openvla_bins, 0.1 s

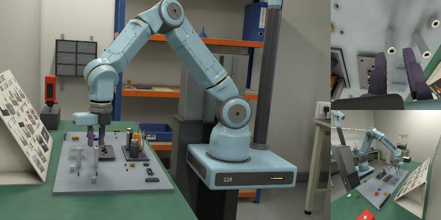R -196 93 1060, -6 98 17, -84 4 -54, 22. Base. Camera 383, 6 -98 -18

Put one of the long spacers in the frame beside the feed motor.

128 128 128 128 128 128 77 128 128 128
